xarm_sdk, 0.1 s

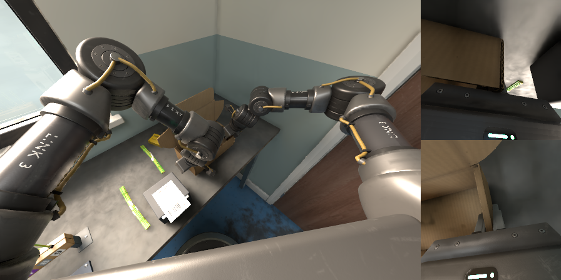R 601 -155 23, 40 27 -88, 58 -82 0, 10. L 456 43 20, 37 26 -89, -58 82 0, 9. Base. Head -9 49. Camera 122 -11 554, 65 -10 -76, -15 -99 0
right.set_servo_cartesian([601.4, -154.7, 22.6, 179.7, -28.8, 35.4])
right.set_gripper_position(75)
left.set_servo_cartesian([456.4, 43.0, 20.2, 179.9, 27.0, -144.9])
left.set_gripper_position(71)
base.move(0.0, 0.0, 0.0)
head.move(-8.6, 49.4)

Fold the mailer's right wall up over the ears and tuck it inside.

right.set_servo_cartesian([603.1, -153.9, 8.0, 180.1, -29.8, 35.5])
right.set_gripper_position(59)
left.set_servo_cartesian([456.5, 42.4, 11.3, 179.3, 28.7, -145.8])
left.set_gripper_position(35)
